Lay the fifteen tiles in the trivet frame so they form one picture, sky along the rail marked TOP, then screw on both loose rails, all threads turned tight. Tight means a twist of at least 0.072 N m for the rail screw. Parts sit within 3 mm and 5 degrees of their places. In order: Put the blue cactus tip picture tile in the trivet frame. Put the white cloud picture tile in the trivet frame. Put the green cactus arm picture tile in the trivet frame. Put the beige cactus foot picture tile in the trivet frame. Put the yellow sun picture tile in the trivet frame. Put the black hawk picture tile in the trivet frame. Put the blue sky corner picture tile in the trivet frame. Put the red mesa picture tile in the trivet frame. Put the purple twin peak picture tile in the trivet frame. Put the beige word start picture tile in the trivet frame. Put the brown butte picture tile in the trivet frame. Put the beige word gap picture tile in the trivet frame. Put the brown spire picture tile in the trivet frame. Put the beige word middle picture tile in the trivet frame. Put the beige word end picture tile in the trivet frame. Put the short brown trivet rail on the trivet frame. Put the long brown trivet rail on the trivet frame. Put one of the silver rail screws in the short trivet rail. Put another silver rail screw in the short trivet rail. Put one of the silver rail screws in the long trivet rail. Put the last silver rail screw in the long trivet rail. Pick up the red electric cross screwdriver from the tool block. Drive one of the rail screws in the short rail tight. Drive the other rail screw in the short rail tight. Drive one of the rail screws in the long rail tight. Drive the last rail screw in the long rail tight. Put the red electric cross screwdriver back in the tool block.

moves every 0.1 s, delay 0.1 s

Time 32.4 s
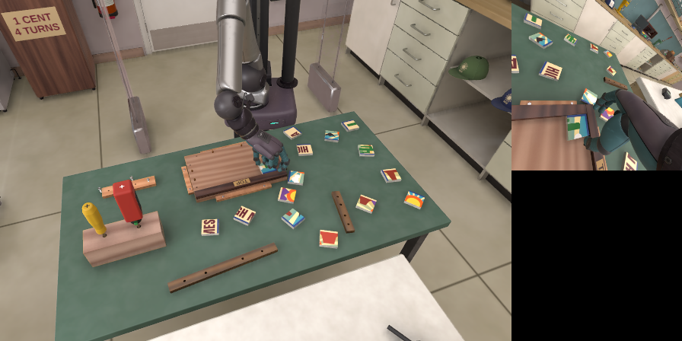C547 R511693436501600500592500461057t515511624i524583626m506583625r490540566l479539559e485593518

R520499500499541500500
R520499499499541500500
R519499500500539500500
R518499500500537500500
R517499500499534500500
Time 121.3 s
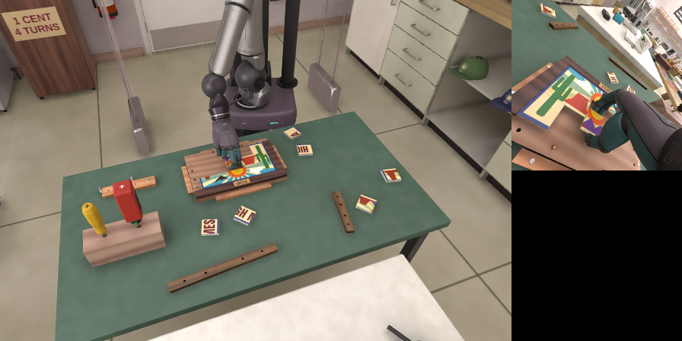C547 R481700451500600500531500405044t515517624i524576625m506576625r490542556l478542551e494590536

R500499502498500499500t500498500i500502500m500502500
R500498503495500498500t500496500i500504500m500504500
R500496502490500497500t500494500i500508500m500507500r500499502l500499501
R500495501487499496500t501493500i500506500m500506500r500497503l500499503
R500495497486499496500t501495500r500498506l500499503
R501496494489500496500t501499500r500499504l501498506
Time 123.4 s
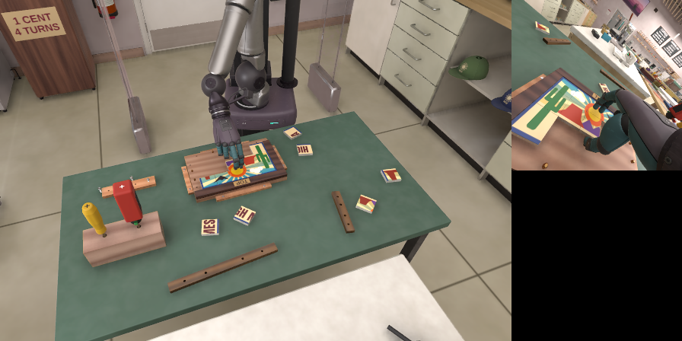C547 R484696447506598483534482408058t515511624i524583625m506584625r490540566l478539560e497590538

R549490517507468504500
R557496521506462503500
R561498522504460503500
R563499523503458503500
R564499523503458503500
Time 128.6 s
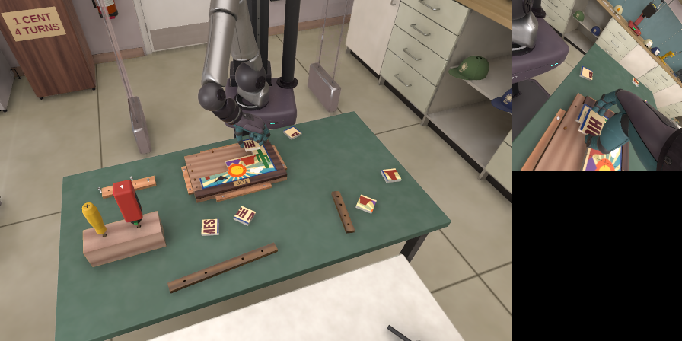C547 R494693461501600500596500528043t515516624i524574625m506574625r490541557l478541551e480593523

R471508497
R485507499
R494504500500499500500
hold
hold
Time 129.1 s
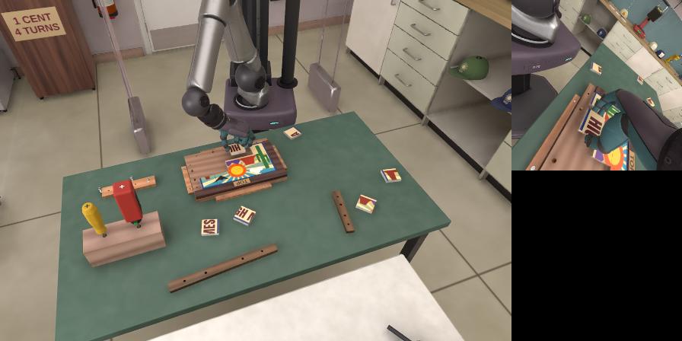C547 R484695460500600500595500532043t515516624i524574625m506574625r490542556l478542551e473595519

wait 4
R501503502
R501507502
R502511502
R501513501
R501511499
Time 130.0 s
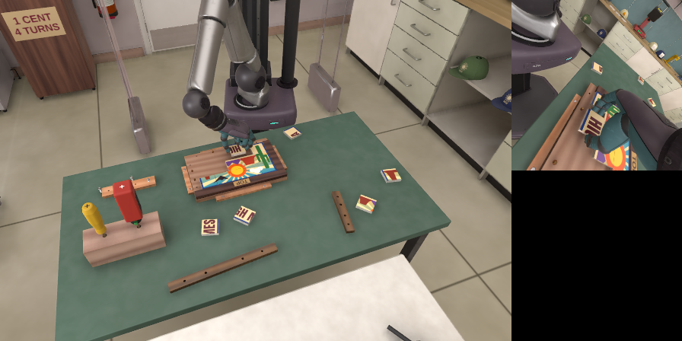C547 R484698460500600500595500532043t515516624i524574625m506574625r490542556l478542551e472595518

R501508497
R501505497
R501502498
hold
hold
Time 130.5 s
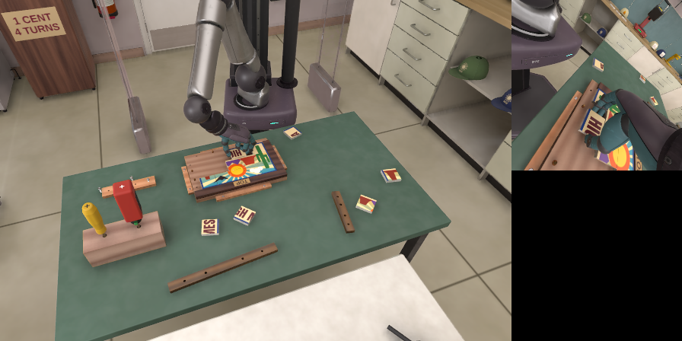C547 R485700459500600500595500532043t515516624i524574625m506574625r490542556l478542551e471596516

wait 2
Rt501508499i500497499m500496499
R499499500t501500500i500499500m500499500
R498499500501500498500t500498500i500502500m500502500
R498498500502500495500t500496500i500504500m500504500
R498496501503500490500t499494500i500509500m500509500r500499502l500499501
R499495501504500487500m500508500r500497503l501497503
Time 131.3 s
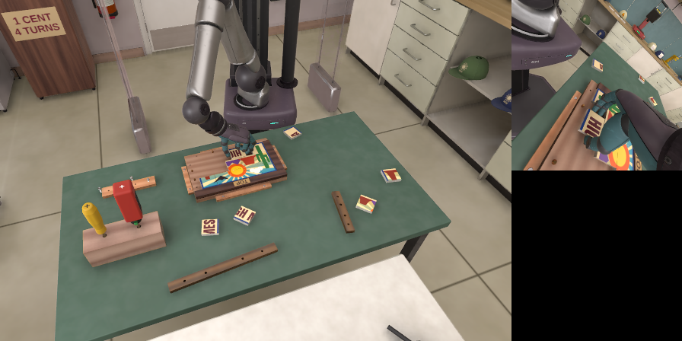C547 R485700459503600501595497532049t515512624i524577625m506577625r490542556l478542551e470597515

R502495502504500486500t500498500r500499506l500499504
R505496502504500489500t500501500r500499504l500499503
R510497504r500500504l500501504
R514498505l501499504
R515499506r500500502l501499504
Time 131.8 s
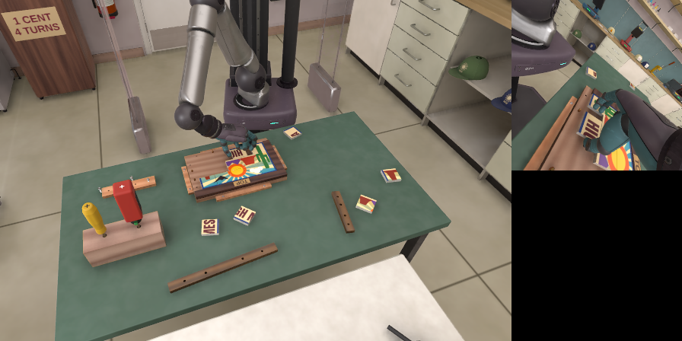C547 R487699460517598506593482531059t515510624i524583625m506584625r490540562l478540556e465599513

R513499505500500499500r500500502
R510500503r500500502
R506500503
Rr500501501
hold
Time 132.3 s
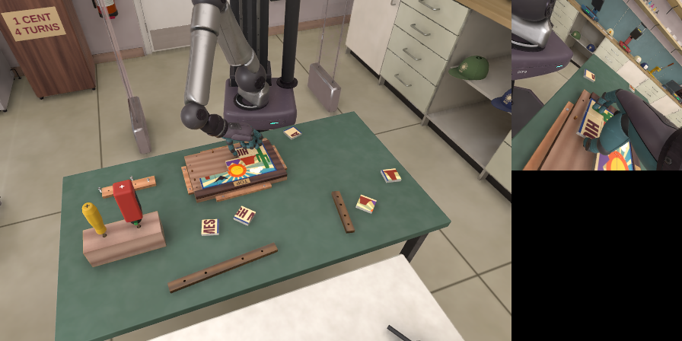C547 R491698461518598506593481531059t515509624i524583625m506584625r490540565l479539559e466598513

R497499500
R493499498t501502500
R491495498
R494491497t500501500
R506485494499503503500
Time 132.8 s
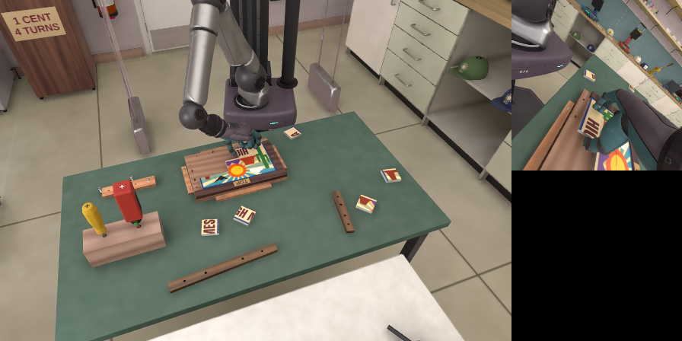C547 R489698460518598506593481531058t515511624i524583625m506584625r490540566l479539559e466598513

R521481488498506507500
R541484478498511508500
R558490470498515506500
R570495463499517504500
R575498460499519503500
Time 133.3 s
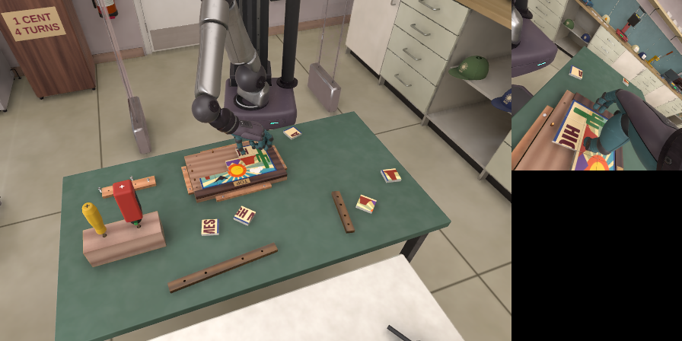C547 R503693452511599503598489519058t515511624i524583625m506584625r490540566l479539559e473596514

R578499459499520503500
R579499459499520503500
R579499459499521503500
R579499458499521502500
R579499458499521502500
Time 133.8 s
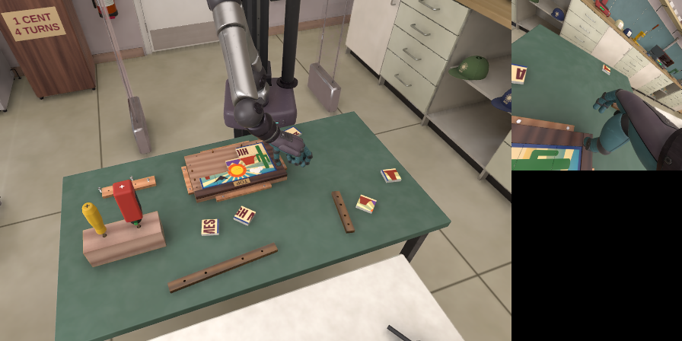C547 R532693436506600500600494493058t515511624i524583625m506584625r490540566l479539559e479597506

R579499458499520502500
R579499458500520503500
R579499458500520503500
R578499458500520502500
R575500459500520502500
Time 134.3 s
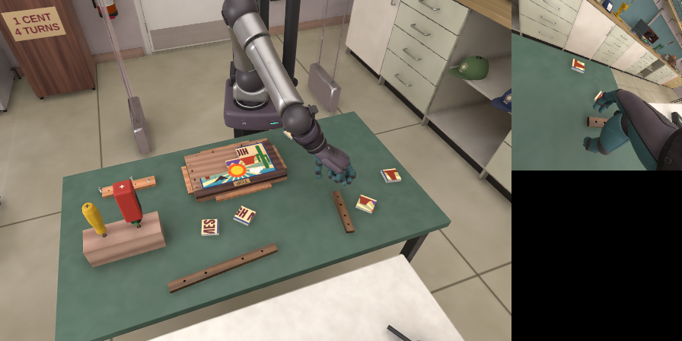C547 R561693419502600500595498468058t515511624i524583625m506584625r490540566l479539559e492602492

R565505465499517502500
R552509473499514502500
R533511483
R517510491
R506507496
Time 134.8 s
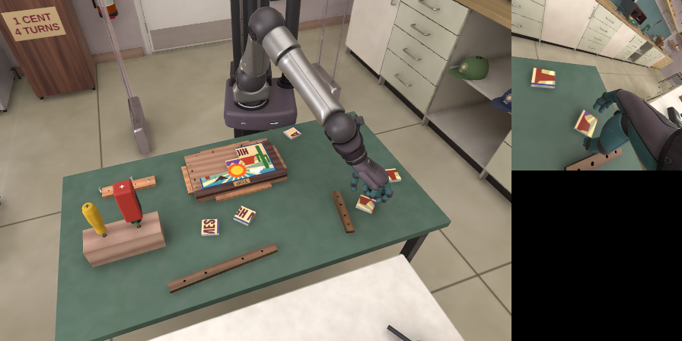C547 R580695409500600500588500452058t515511624i524583625m506584625r490541566l479539559e508608485

hold
hold
hold
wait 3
R499508501
R499516501
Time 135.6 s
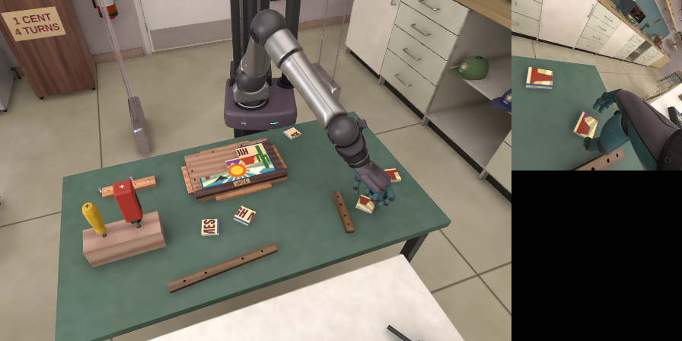C547 R581697408500600500588500452058t515511624i524583625m506584625r490540566l479539559e508609484

R499523501
R499522501
R499516501
hold
hold
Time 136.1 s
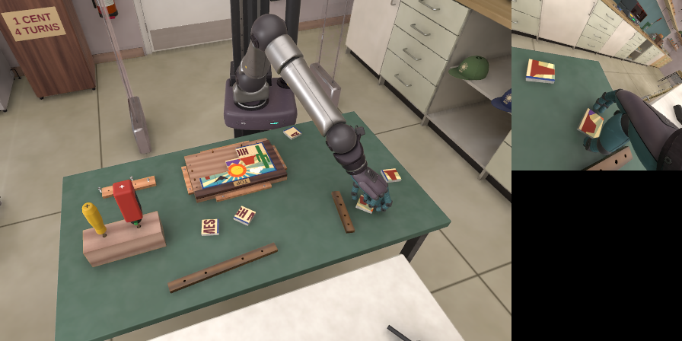C547 R581704408500600500588500452058t515511624i524583625m506584625r490541566l479539559e508611481

hold
hold
Rt500505500i500490500m500490500
hold
Ri500495500m500495500
Rt500504500i500496500m500497500
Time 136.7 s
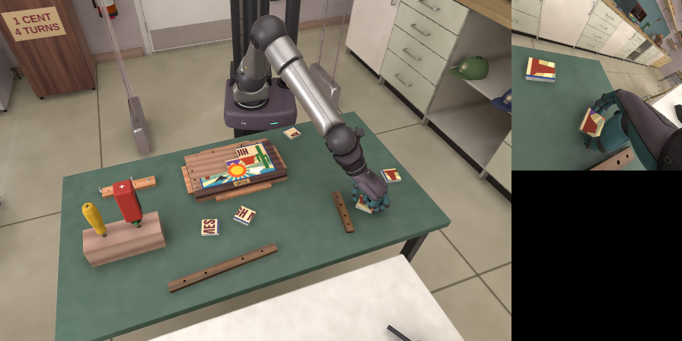C547 R581704408500600500588500452047t515514624i524576625m506576625r490541566l479539559e508611481

Rt500502500i500498500m500499500
Rt501508499i499495499m500495499r500500499l500500499
Rt501513498i499493499m500494498r500500497l500500497
Rt501514498i499493499m500493498l501500497
R499494501t501515498i499492499m500492498r500500497
R499483501r500500497l501501497
R490471503500498500500
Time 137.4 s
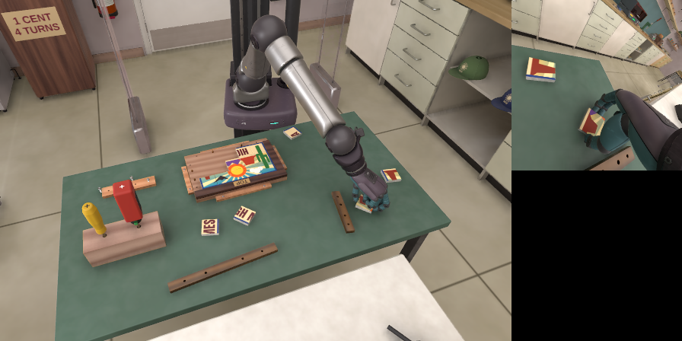C547 R581704408500600500588500452043t515516624i524575625m506574625r490540563l479539556e508611481

R474462507500495500500r500500497
R453465513500491500500t500515498i500492499r500500497l500500498
R435477518500487500500
R424488522500485500500
R419495523501483500500r499501498l500501499
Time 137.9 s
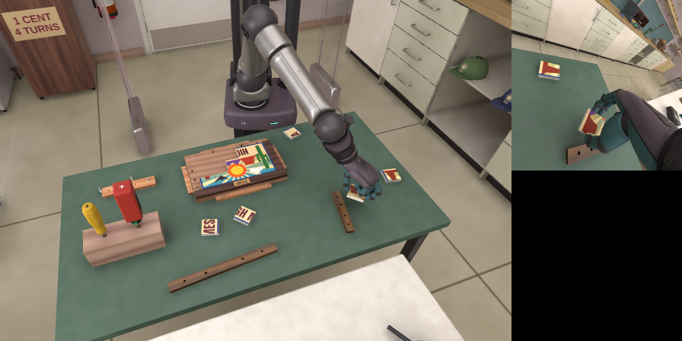C547 R568693412500600500592500460043t515516624i524574625m507574625r491540558l479540553e496604489

R417498524501483500500
R416499524501483500500
R415500525500483499500t501515498r500501499l500501499e464493522
R415499525500482499500
R415499525500482500500
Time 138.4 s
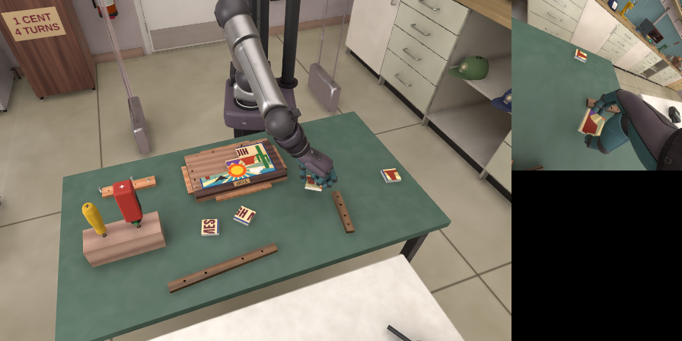C547 R536693421500600500598500481043t514516624i524574626m507574625r490542557l478541551e480601497

R415499525501482500500t502515498r500502499
R415500525501483500500
R415500525501483500500
R415500524501483500500
R414500524500482500500
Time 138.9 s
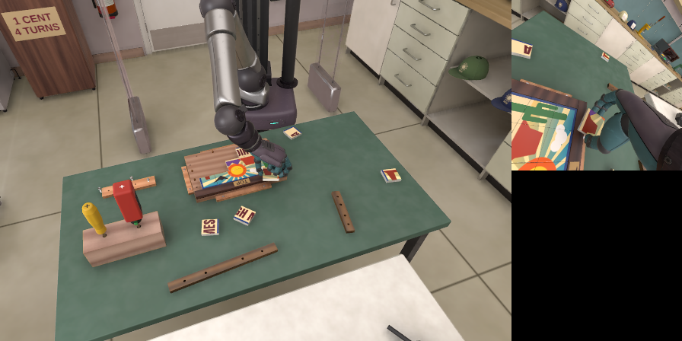C547 R505692430500600499600500504043t515515624i524574626m507574625r490543556l478542551e470600504

R415500524501483500500
R416500524501483501500
R424502522501485501500
R436505519501487501500
R454508514500491501500
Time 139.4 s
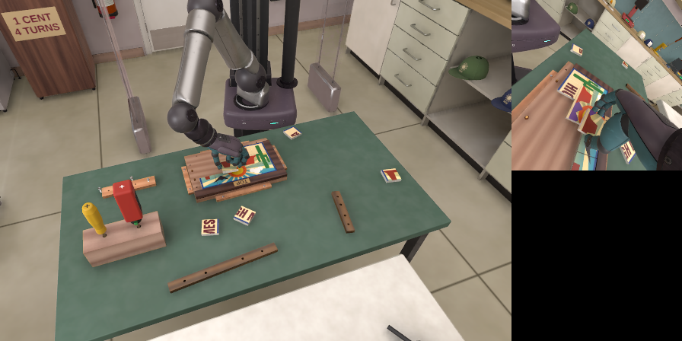C547 R474693438500600500597500525043t515515624i524574626m507574625r490543556l478542551e461603506

R473508508500494500500
R488506504
hold
hold
R500500501500500501500
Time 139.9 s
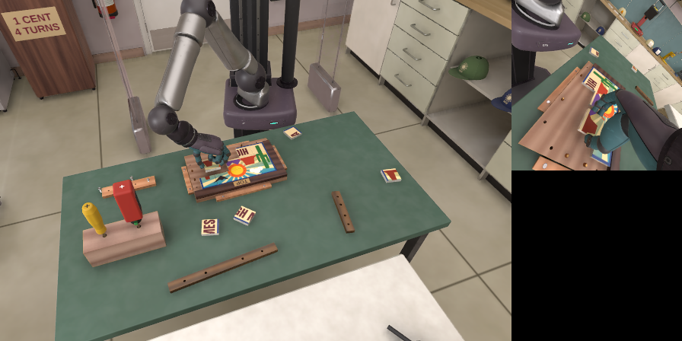C547 R465695441501600500595499532043t515515624i524574626m507574625r490543556l478542551e458605505

R500500501
hold
hold
hold
R501503501
R502507501
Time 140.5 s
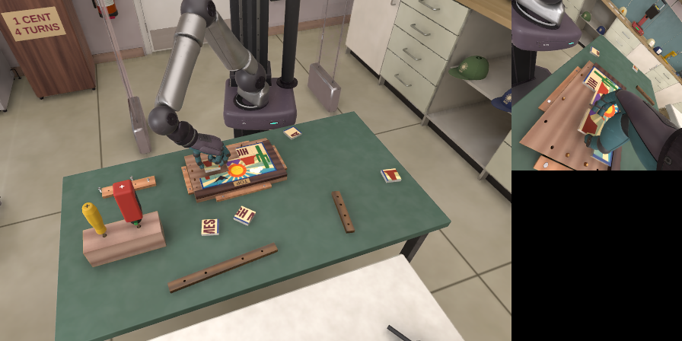C547 R465695441500600500595500532043t515515624i524574626m507574625r490543556l478542551e459605505

R503511501
R502513500
R502511499
R502508497
hold
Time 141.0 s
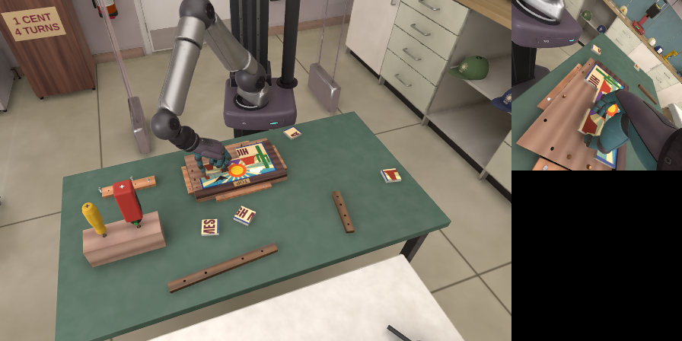C547 R466700441500600500595500532043t515515624i524574626m507574625r490543556l478542551e457606503

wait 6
R501500500
hold
hold
R500500501t500508499i499496499m500497499
R499500501500500499500t499500500i499500500m500499500
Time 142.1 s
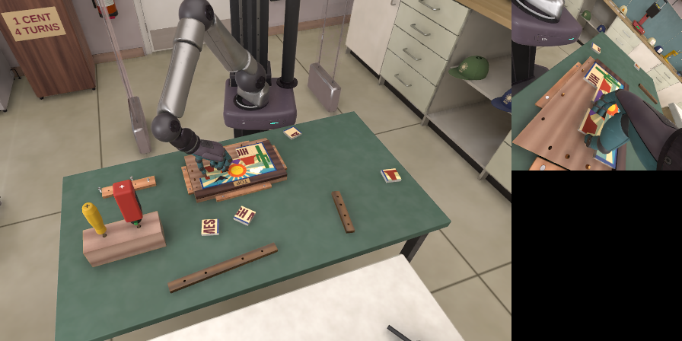C547 R466700440500600500595500532043t515515624i524574625m507574625r490543556l478542551e457606502

R498499500501500497500t500498500i500502500m500502500
R498498500502500494500t500496500i500504500m500504500
R499496500503500490500t500493500i500510500m500509500r500499502l500499501
R499495501504500487500t500493500r500496504l501497503
R502495502504500487500t500494500i500505500r500499505l500498505
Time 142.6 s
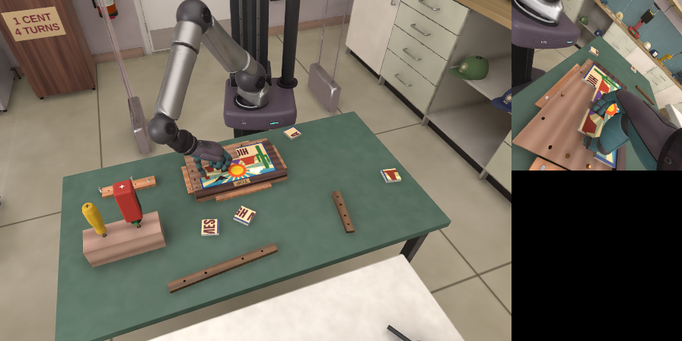C547 R466700440508600503594491532057t515510624i524583626m507582625r490542558l478540552e454609501

R505496503504500489500r500499503
R511497504r500501505l500500502
R514499505l501500502
R515500505t500501500
R514500505t500503500r500500502
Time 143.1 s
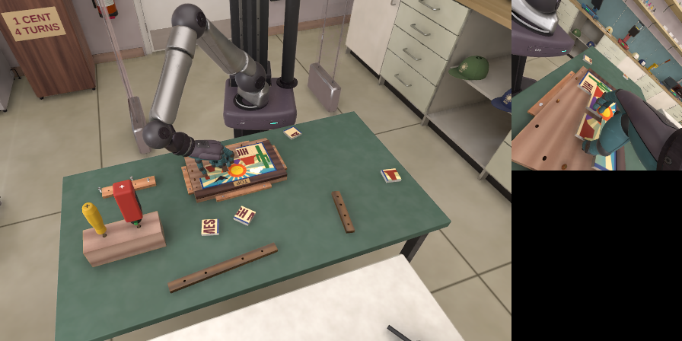C547 R469698441517598506593482531064t515505624i524584625m507583625r490541564l479539557e452611500

R511500504l500500502
Rt500505500r500499501
R504500502r500499501l500500502
R501500501t500504500
R497500500
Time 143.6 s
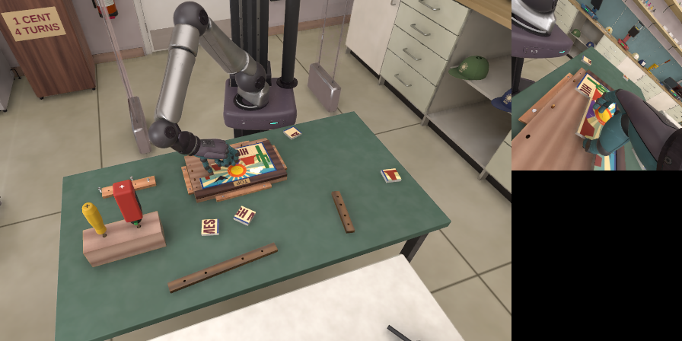C547 R472698442518598506593481531060t515508624i524584625m507583625r490540566l479539559e453610501

R493499498
R492495498t500502500
R493490497500501500500
R501485490499506504500
R509481480498512507500
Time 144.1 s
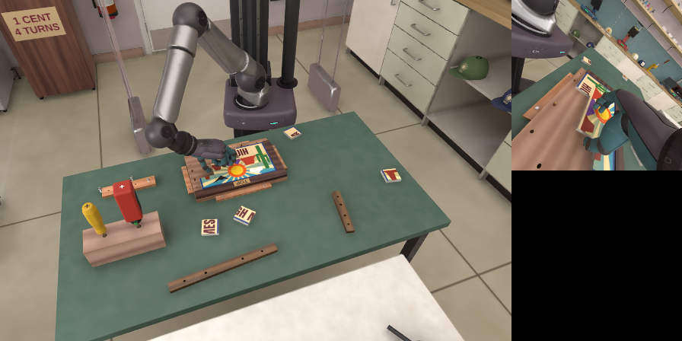C547 R470697440517598506594482530058t515511624i524584625m507583625r490540566l479539559e453610501

R521484463498521509500
R529490448498530509500
R535495436499536508500
R538498430499540507500
R539499428500540506500
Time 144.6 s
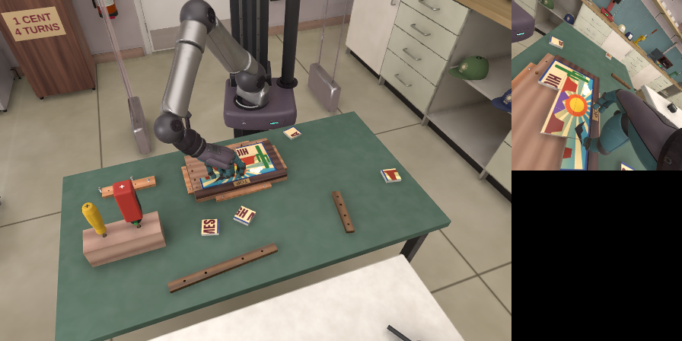C547 R479693421507600501600493495058t515511624i524584625m507583625r490540566l479539559e460607498

R537500431500539506500
R532504441500533505500
R525509454500526504500
R516511472500517502500
R508510485
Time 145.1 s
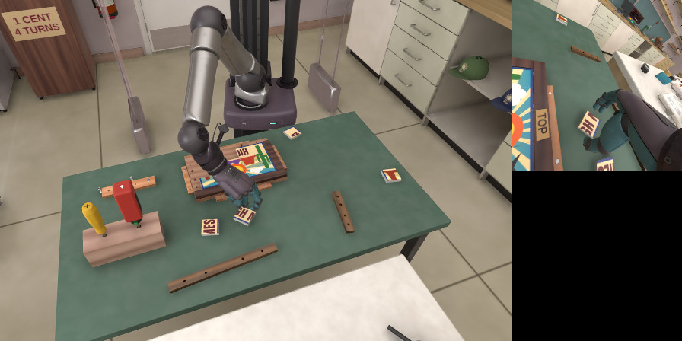C547 R490694401501600501590500457058t515511624i524584625m507583625r490540566l479539559e467609491

hold
hold
hold
hold
hold
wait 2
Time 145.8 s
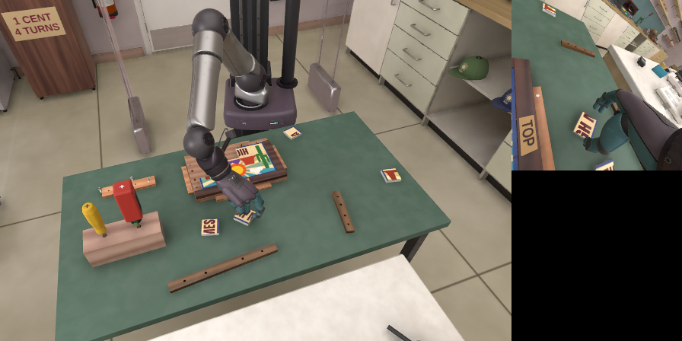C547 R491697398500600500588500452058t515511624i524584625m507583625r490540566l479539559e468610489

hold
hold
R499499501
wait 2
R499508501
R500517501
R500523501
R500522501
R500516501
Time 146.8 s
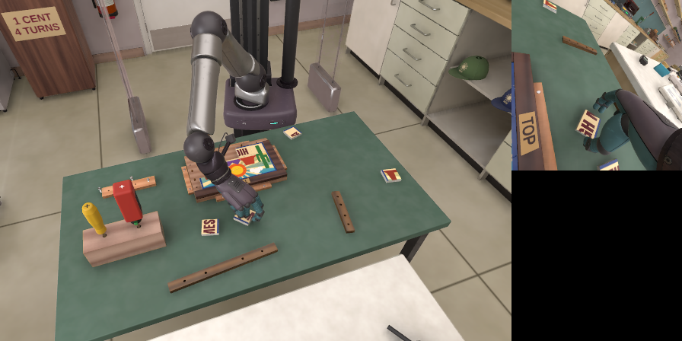C547 R491702398500600500588500452058t515511624i524584625m507583625r490540566l479539559e467611487

hold
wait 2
Rm499500500
hold
Rt500505500i500494500m500494500
Ri500490500m500490500
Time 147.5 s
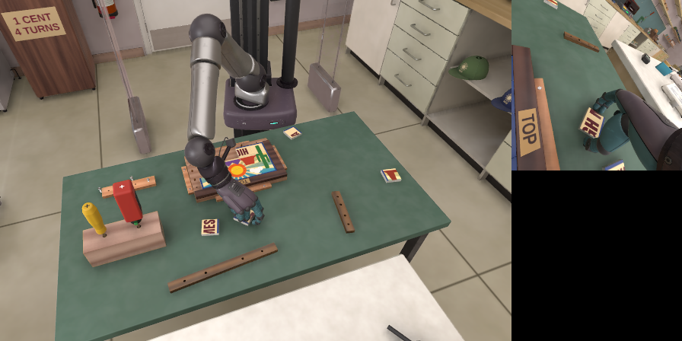C547 R491704398500600500588500452057t515511624i524583626m506583625r490540566l479539559e466612486

Rt500505500i500495500m500495500
Rt500504500i500495500m500495500
Rt500504500i500496500
Rt500504500
Ri499498500m500499500
Rt500510499i499496499m500497499r500500497l500500498
R499498501t501515498i499494499m500494499l501500497
